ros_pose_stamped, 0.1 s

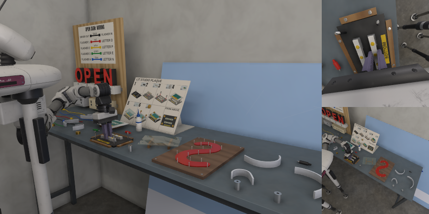R 434 -259 26, -3 -9 -100, -94 34 -1, 13. Base. Camera -545 -913 406, 91 35 -21, 36 -93 -2
pose: {position: {x: 0.4338, y: -0.2591, z: 0.0263}, orientation: {x: 0.574, y: -0.818, z: 0.031, w: 0.039}}
gripper: {position: 0.0128}
base: {forward: 0.0000, left: 0.0000, turn_left: 0.000}

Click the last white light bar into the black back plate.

pose: {position: {x: 0.4337, y: -0.2590, z: 0.0187}, orientation: {x: 0.574, y: -0.817, z: 0.030, w: 0.039}}
gripper: {position: 0.0002}
base: {forward: -0.0001, left: -0.0002, turn_left: 0.000}
